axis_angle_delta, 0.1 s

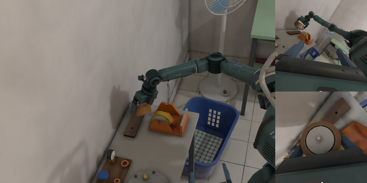R 622 -366 132, 36 6 -93, -70 -65 -31, 101. L 344 105 292, 7 -100 -7, -94 -9 32, 110. Base. Camera 461 837 1408, 10 -72 -69, -99 -5 -9

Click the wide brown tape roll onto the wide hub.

right position: -2.0 -0.8 1.1; rotation: 0.71 0.42 -0.57 9.2; gripper: 8.6
left position: 0.0 0.0 0.0
